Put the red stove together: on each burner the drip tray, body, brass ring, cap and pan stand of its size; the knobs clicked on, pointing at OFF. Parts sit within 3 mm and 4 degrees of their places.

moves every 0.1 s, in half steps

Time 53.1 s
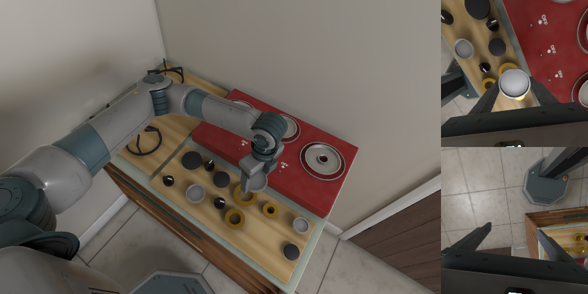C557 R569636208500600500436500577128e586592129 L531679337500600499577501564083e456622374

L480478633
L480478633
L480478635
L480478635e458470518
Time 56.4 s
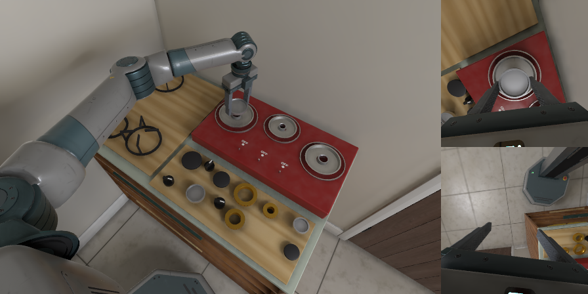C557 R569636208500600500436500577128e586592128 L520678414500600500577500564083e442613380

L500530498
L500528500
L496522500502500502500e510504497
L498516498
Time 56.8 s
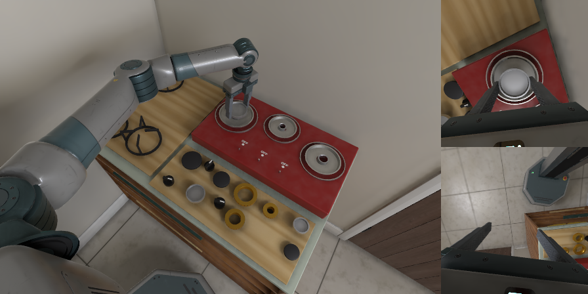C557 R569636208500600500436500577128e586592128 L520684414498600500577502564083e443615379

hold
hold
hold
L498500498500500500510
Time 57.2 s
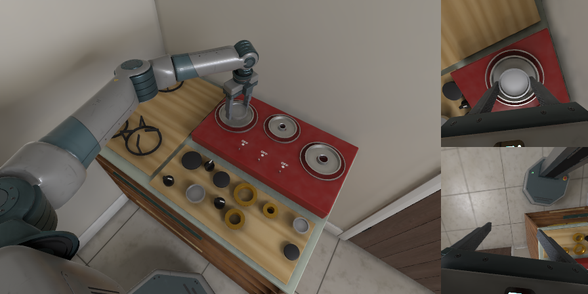C557 R569636208500600500436500577128e586592128 L520684414497600501577502564083e444614379

hold
hold
hold
L496488500
L496472500
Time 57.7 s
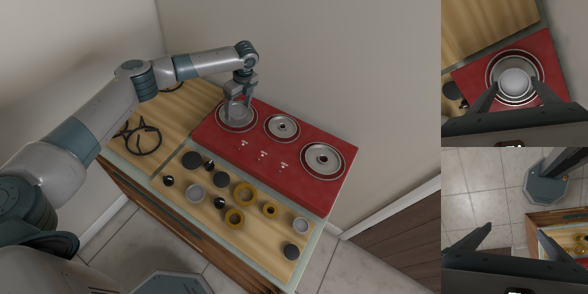C557 R569636208500600500436500577128e586592128 L520685414497600501577502564093e444614379

L496446496
L493420489498500498500
L482420464496500496500
L464448428493500493500
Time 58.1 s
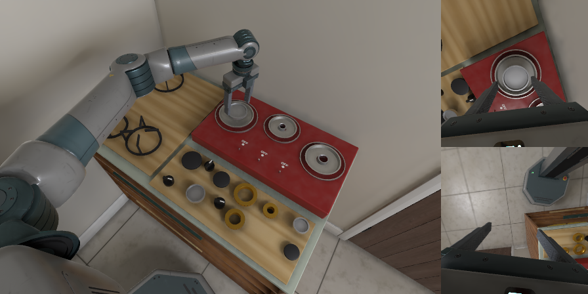C557 R569636208500600500436500577128e586592128 L519674412498600500577501564093e441610381

L449484396491500493485
L440512381489500493500e406518510
L439524375487500491500
L439530373485500490500
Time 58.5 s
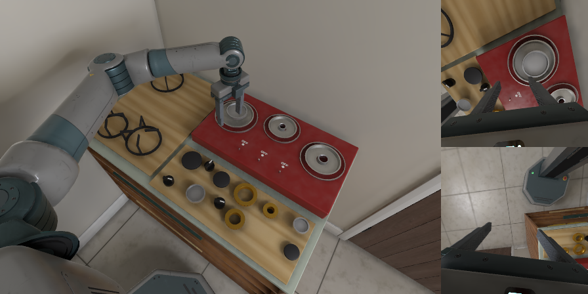C557 R569636208500600500436500577128e586592129 L511673394503600496577500564078e424612383

L437532371485500490500
L437532373487500491500
L439532371487500491500
L439530373487500491500
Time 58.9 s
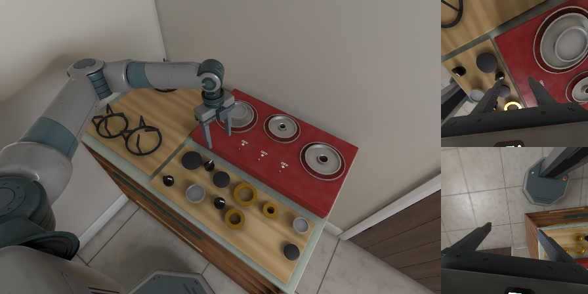C557 R569636208500600500436500577128e586592129 L500678372509599489577500564078e409616382

L439530373485500490500
L439530373485500490500
L439530373485500490500e439510485
L439530373487500491500e443506486
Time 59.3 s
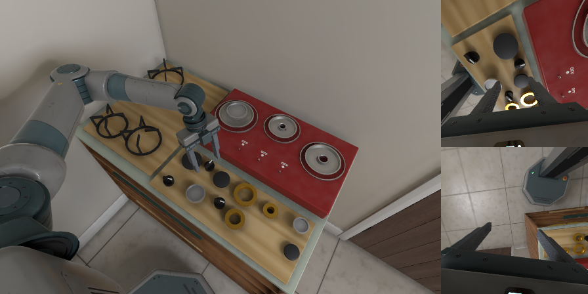C557 R569636208500600500436500577128e586592129 L490684350515597482577500564078e397619379

L446530384489500493500
L454530405491500493500
L469526434492500495500
L482522462
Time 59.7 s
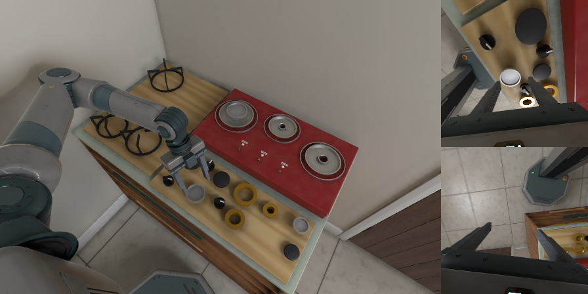C557 R569636208500600500436500577128e586592129 L483689333519596478577499564078e390620377

L492514481
hold
hold
hold
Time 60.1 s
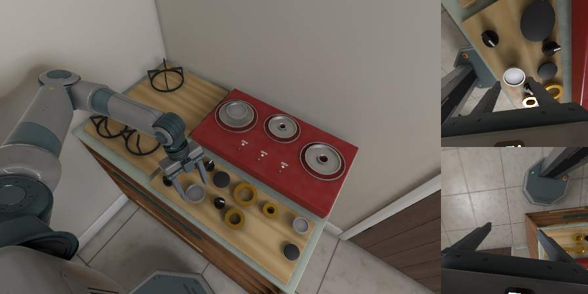C557 R569636208500600500436500577128e586592129 L482691331519595476577500564078e389621377

L496508498
L496518498
L494534497
L496542498
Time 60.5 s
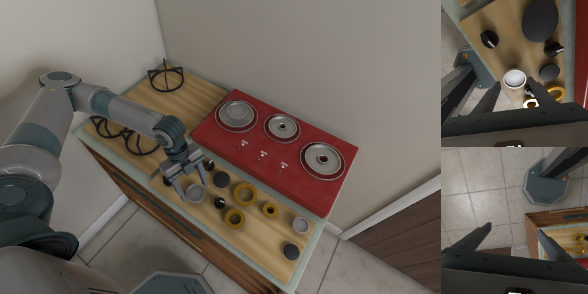C557 R569636208500600500436500577128e586592129 L481694331520595476577500564078e389622377

L496542498
L498532498
L498518500
L498508500
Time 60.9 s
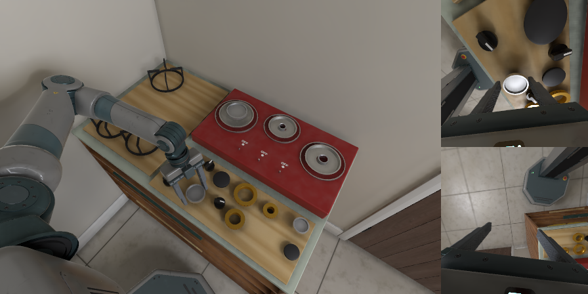C557 R569636208500600500436500577128e586592129 L481700331519595476577500564078e389625376

hold
hold
hold
L500498500500500500476
hold
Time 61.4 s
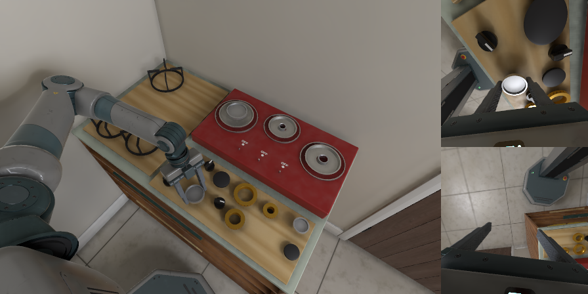C557 R569636208500600500436500577128e586592129 L481700331519595476577500564067e389625376

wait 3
L498498498
hold
hold
L502482500500498500500
L510462503500494500500
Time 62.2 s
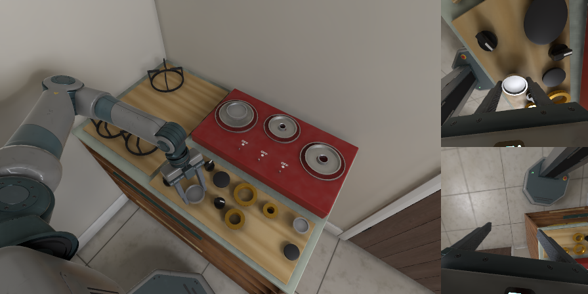C557 R569636208500600500436500577128e586592129 L481700331519595476577500564067e389625376

L535436510500488500500
L565422515500482500500
L596424522500478500500
L616434527500476500500
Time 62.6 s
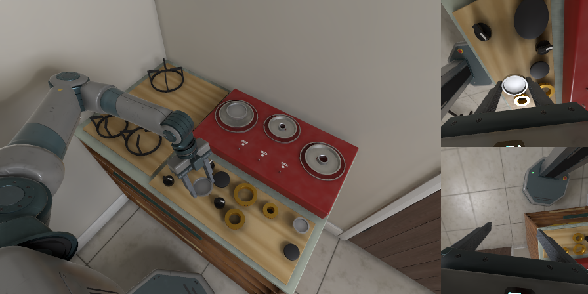C557 R569636208500600500436500577128e586592129 L491688333521595478571500571067e397624378

L626448528500476500500e615504514
L632458530500476498500e620502509
L634468530500474498500
L633474532502474498500
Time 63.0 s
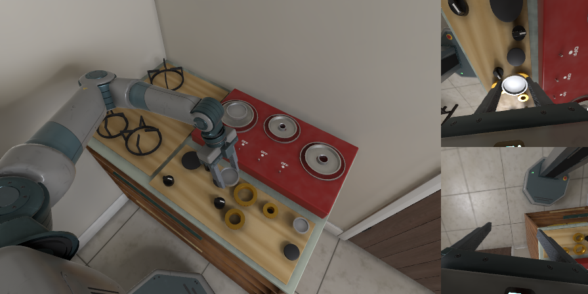C557 R569637208500600500436500577128e586592129 L513681339524595481560501580067e417624380

L635476533502474498500
L635476533502474498500
L635478533500474498500
L635478533502474498500
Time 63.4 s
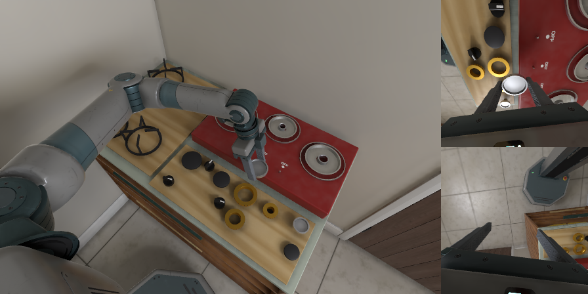C557 R569636208500600500436500577128e586592129 L537677345527595485547501588067e438625378

L635478535502474498500
L635478535502474498500
L635476535502474498500e617476460
L635478535502474498500e620472453
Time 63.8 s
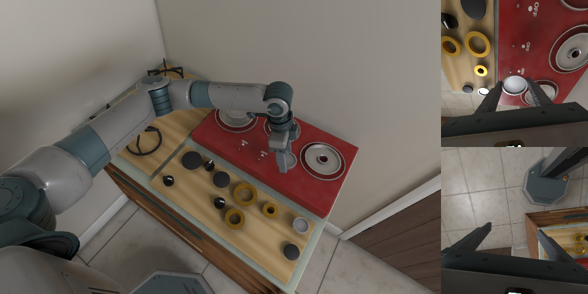C557 R569637208500600500436500577128e586592129 L561674351528595489533501595067e459622373

L635480537502474498500e619470444
L633486534502474498500e620472434
L629500534502476496500e619476426
L619514533502476496500
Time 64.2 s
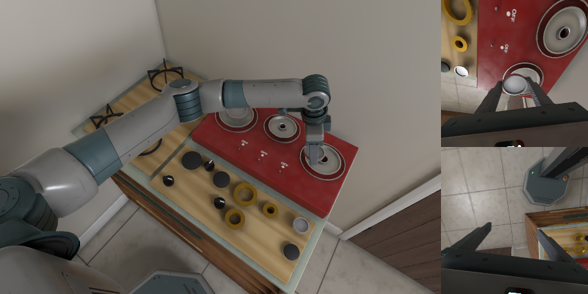C557 R569637208500600500436500577128e586592129 L584671356529595493518502598067e480617362

L586528525502482498500
L550534517502488498500
L521530510
L505522507502496498500
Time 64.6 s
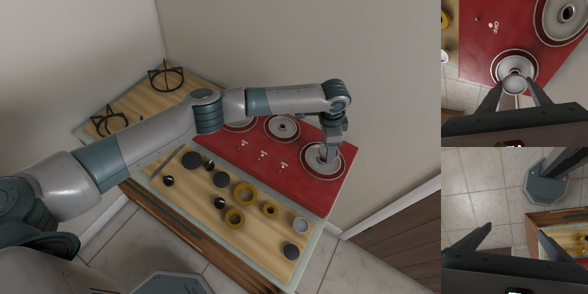C557 R569637208500600500436500577128e586592129 L596677360530595496510501600067e491616353

L500510502
hold
hold
hold
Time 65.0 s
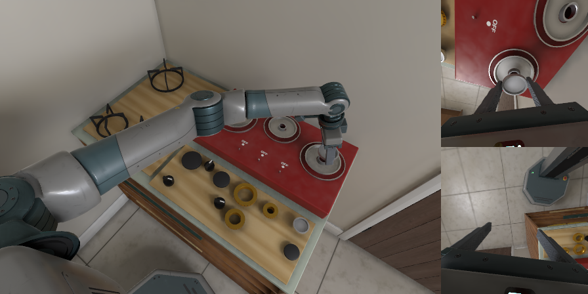C557 R569637208500600500436500577128e586592129 L597678360530595497509500600067e491617353

hold
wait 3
L494496501
hold
hold
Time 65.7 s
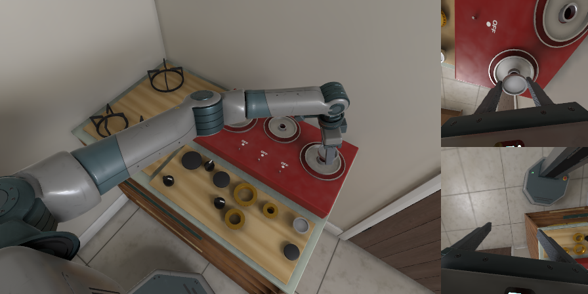C557 R569637208500600500436500577128e586592129 L597678360530595497509500600067e491617353

hold
L496498500
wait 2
L496510500
L496522500498500500500
L496532500
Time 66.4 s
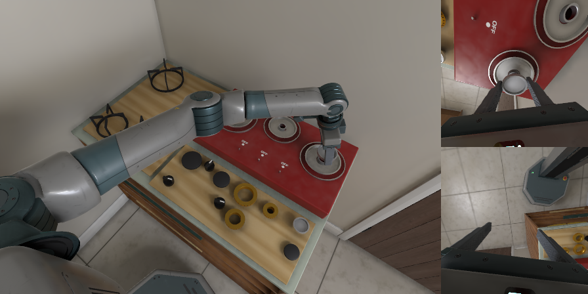C557 R569637208500600500436500577128e586592129 L596680360530595497509501600067e491618353

L496532500498500500500
L496524500
L496516500
L496506502
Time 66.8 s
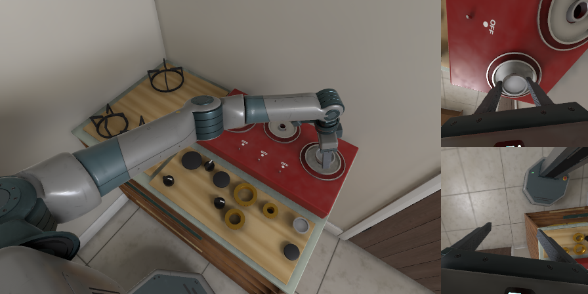C557 R569637208500600500436500577128e586592129 L596685360530595496509502600067e491621352

hold
hold
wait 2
L496500500500500500510
L496500500500500500509
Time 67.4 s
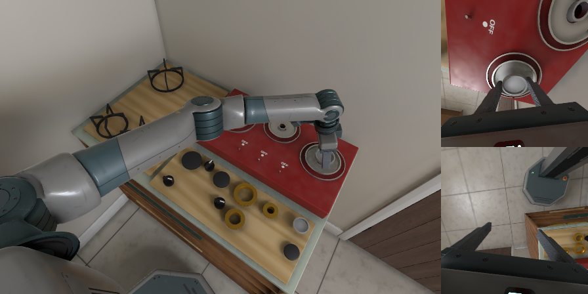C557 R569637208500600500436500577128e586592129 L596685360530595496509501600077e491621352

hold
hold
L498488500
L498472500
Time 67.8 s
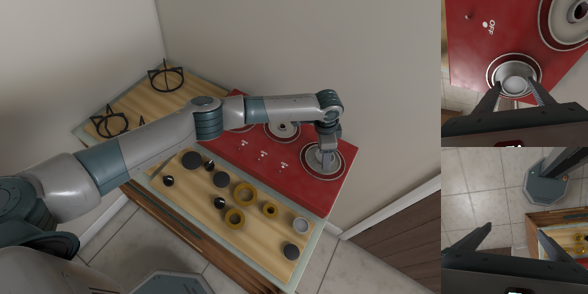C557 R569637208500600500436500577128e586592129 L596685360530595496509501600076e491621352

L494442495
L491408489
L480408466e487462523
L463438430e475484527
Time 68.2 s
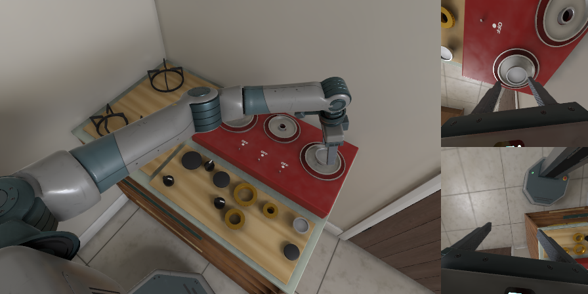C557 R569637208500600500436500577128e586592129 L595671357531595496509501600076e489616355

L448482402500500500486e465512528
L440514385
L436532383
L436538381
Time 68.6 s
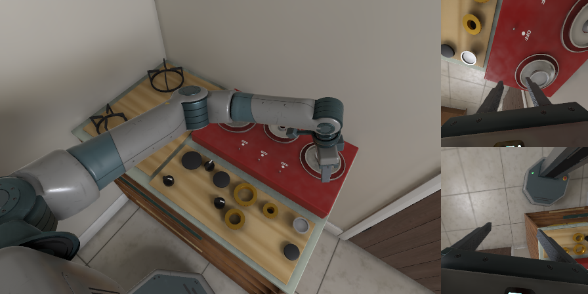C557 R569636208500600500436500577128e586592129 L585673338531595497508500600062e483619359

L435542378
L437540379500502500500
L437540379
L438542381e502538484
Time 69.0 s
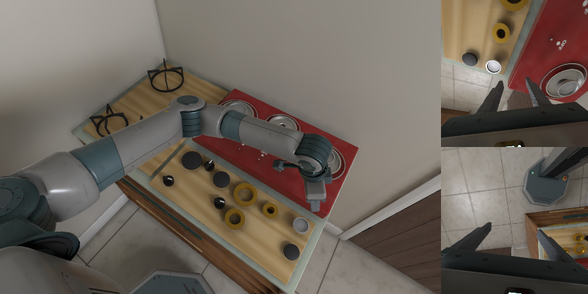C557 R569636208500600500436500577128e586592129 L575680317531595497509500600062e479628359

L445546397
L458552423
L475548453
L486536478
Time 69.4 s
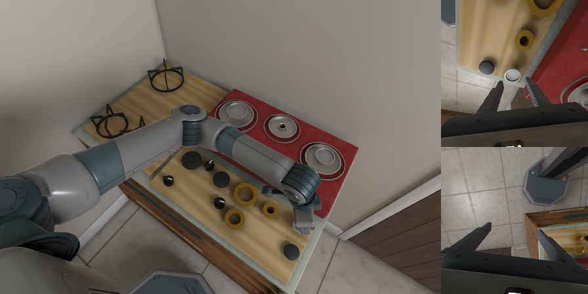C557 R569637208500600500436500577128e586592129 L569689304531595497509500600062e479634356

L495520491500500500500
hold
hold
hold
L496506500
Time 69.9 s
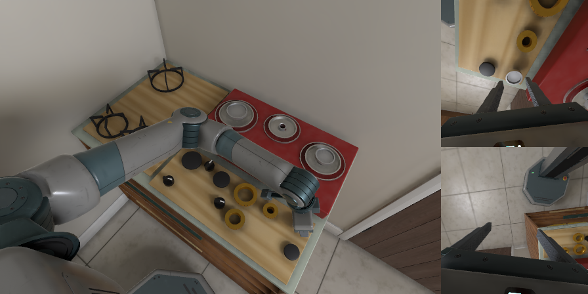C557 R569637208500600500436500577128e586592129 L569691304531595497509500600062e479636356

L496518500
L496534500
L496542500
L498540500500500500500
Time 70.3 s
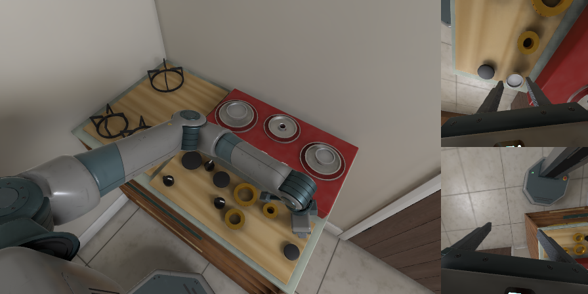C557 R569637208500600500436500577128e586592129 L568696304531595497509500600062e478639355

L496532500
hold
L498506502
hold
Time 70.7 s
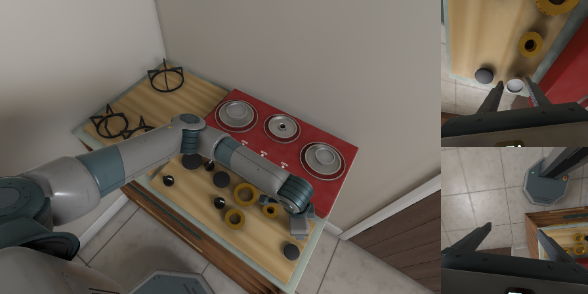C557 R569637208500600500436500577128e586592129 L568700303531595497509500600062e478641354

hold
L498498500
L498498500500500500476
hold
hold
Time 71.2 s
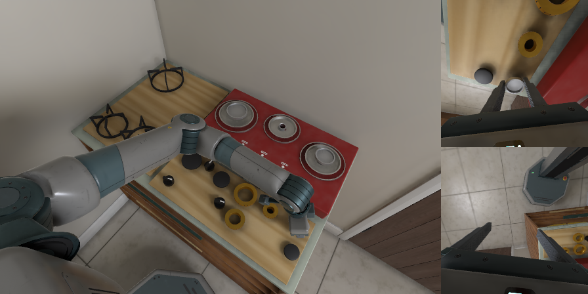C557 R569637208500600500436500577128e586592129 L568700304531595497509500600051e478641354

hold
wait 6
L498482500
L500462502
L499428510
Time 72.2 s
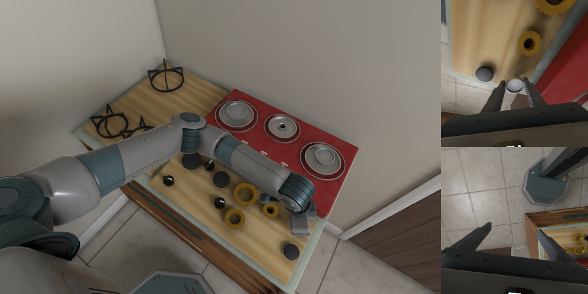C557 R569637208500600500436500577128e586592129 L569697304531595497509500600051e478640354

L497404524
L494402552
L493414580
L493444606e461454546
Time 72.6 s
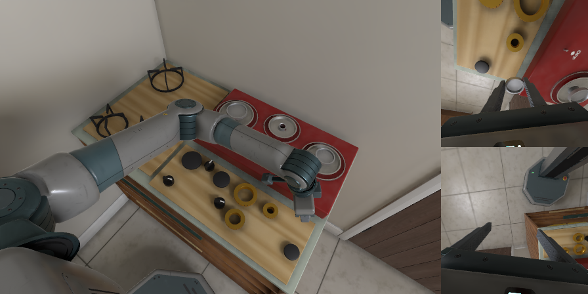C557 R569637208500600500436500577128e586592129 L568681313531595497509500600051e477631359

L493468622e453464545
L494484632
L494490634
L494492634
